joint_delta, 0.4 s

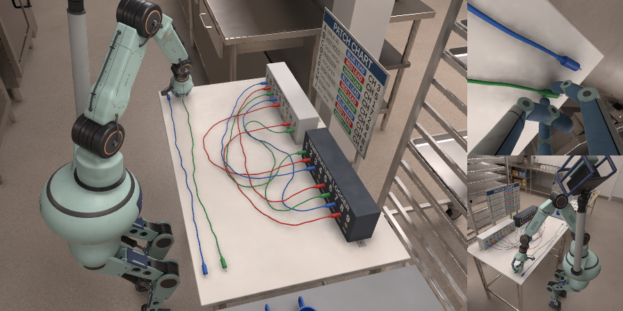R joints -47 24 117 34 18 -75, 272 424 12, 0 42 -91, 0 91 42, 28, tips 0 28 102, 17 9 146, -16 9 146. Torso joints 222. Base. Camera 131 -1050 1037, 18 71 -68, 97 -24 0

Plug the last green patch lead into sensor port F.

R500499500499500501480t500500500i484491491m515491491 B500500500
